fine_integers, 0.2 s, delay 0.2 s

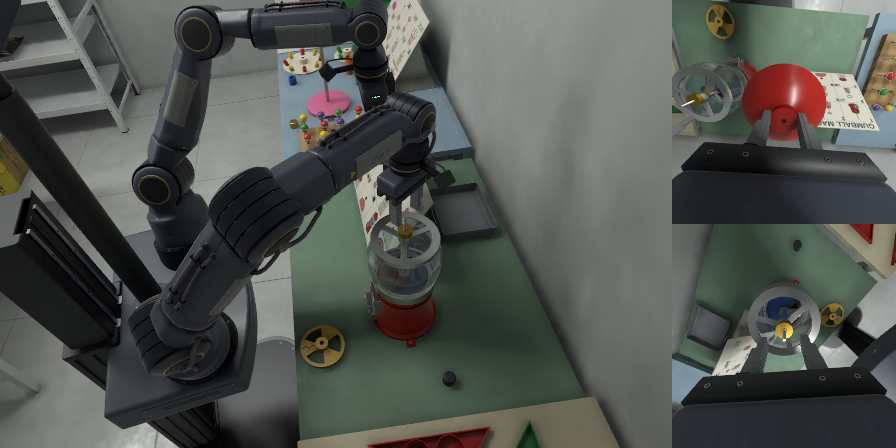R 531 -86 389, 0 0 -100, -89 -46 0, 46. L 539 126 448, 0 0 -100, 18 98 0, 37. Base. Camera 299 -638 1050, 11 65 -75, 96 -27 -10
53107,-8563,38864,26851,-16276,29,4631,53902,12553,44806,-2831,-31268,75,3661,0,0,0

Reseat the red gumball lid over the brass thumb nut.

53074,-8474,35660,26852,-16272,30,4631,53897,12558,44857,-2831,-31267,59,13,-7,-3,-2
